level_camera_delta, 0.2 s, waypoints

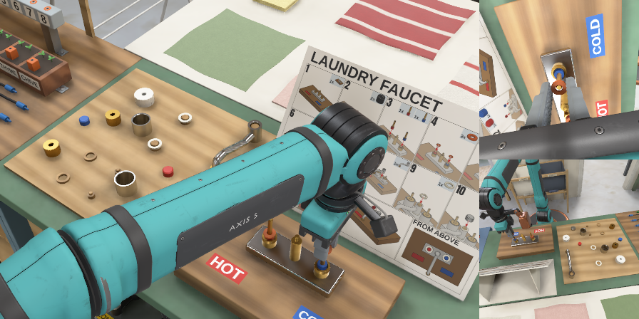R 136 739 521, 0 100 0, -58 0 -82, 20. Camera 873, 0 72 69, 100 0 0

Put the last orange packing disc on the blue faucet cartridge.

R500501500499501500490
